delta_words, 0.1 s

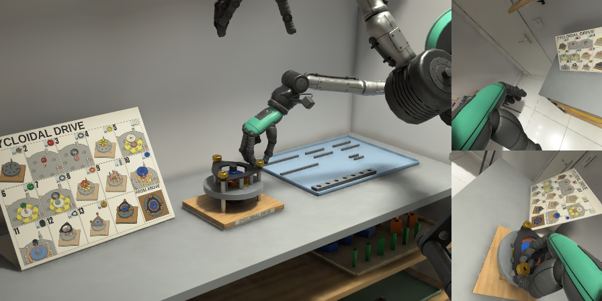R 87 637 1712, -1 100 1, -91 -1 -40, 18, tips 15 30 124, 24 63 125, 5 63 125, -10 43 56, -22 41 51. L 52 207 1199, 0 100 -1, 100 0 3, 96, tips 15 12 123, 21 -106 124, 4 -106 125, -13 -107 122, -28 -104 102. Base. Camera 1572, 0 34 94, 100 0 0

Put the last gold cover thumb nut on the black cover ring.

R left 1 near 2 tipnear 1 cw 27 close 15t502515496i499493498m500494497r500500500l500500500 L near 1 B500500500
